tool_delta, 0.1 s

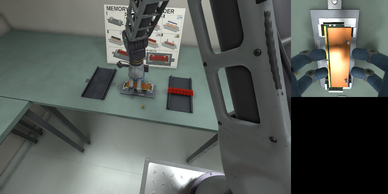R -40 520 449, -1 100 -1, 15 1 99, 41, tips 18 -29 130, 18 28 130, -18 28 130, -18 -28 130. Camera 546, 0 81 59, 100 0 0

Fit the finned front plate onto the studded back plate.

R500500499500500500499t500500500i500500500m500500500r500500500
